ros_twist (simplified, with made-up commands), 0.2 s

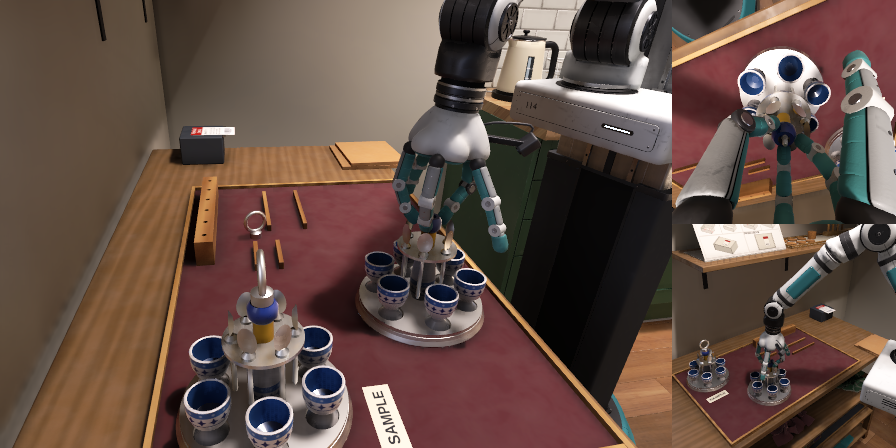R 551 150 159, 9 -2 -100, 100 3 9, 27, tips 0 -22 147, 97 -31 141, 13 17 147, -13 17 147, -95 -31 143. Base. Camera 937 601 431, -42 -79 -45, -89 45 4

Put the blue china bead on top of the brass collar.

twist: {linear: {x: -0.002, y: 0.004, z: -0.005}, angular: {x: 0.00, y: 0.00, z: 0.00}}
gripper: {position: 0.013}
thumb: {thumb_x: 0.000, thumb_y: 0.000, thumb_z: 0.000}
index: {index_x: 0.000, index_y: 0.000, index_z: 0.000}
middle: {middle_x: 0.000, middle_y: 0.000, middle_z: 0.000}
ring: {ring_x: 0.000, ring_y: 0.000, ring_z: 0.000}
little: {little_x: 0.000, little_y: 0.000, little_z: 0.000}
cmd_vel: {linear: {x: 0.000, y: 0.000}, angular: {z: 0.00}}
